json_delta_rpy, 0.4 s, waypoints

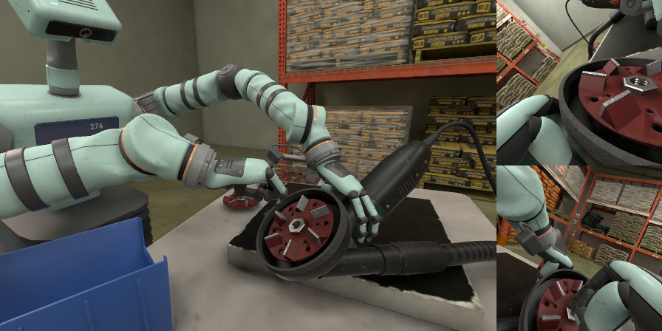R 682 36 902, 24 55 -80, 90 17 39, 0, tips 18 37 67, 14 40 105, 5 37 63. L 770 113 842, 8 -9 -99, -92 38 -11, 56, tips 0 -6 103, 18 -74 106, 4 -76 106. Camera 857 -288 1066, -54 79 -27, 83 56 -3

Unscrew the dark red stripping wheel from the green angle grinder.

{"right": {"position": {"x": -0.2, "y": -1.1, "z": 0.3}, "rotation": {"roll": 0.1, "pitch": -0.1, "yaw": 0.0}, "thumb": {"thumb_x": 0.4, "thumb_y": 0.6, "thumb_z": 0.8}, "index": {"index_x": -0.6, "index_y": 0.6, "index_z": 0.0}, "middle": {"middle_x": 0.3, "middle_y": -0.1, "middle_z": -0.1}}, "left": {"position": {"x": -1.7, "y": -7.7, "z": -2.9}, "rotation": {"roll": -0.1, "pitch": 0.1, "yaw": 0.4}, "grip": 0.51, "thumb": {"thumb_x": 19.7, "thumb_y": -46.9, "thumb_z": -13.9}, "index": {"index_x": -1.9, "index_y": 30.1, "index_z": -5.4}, "middle": {"middle_x": 0.2, "middle_y": 17.9, "middle_z": -3.0}}}
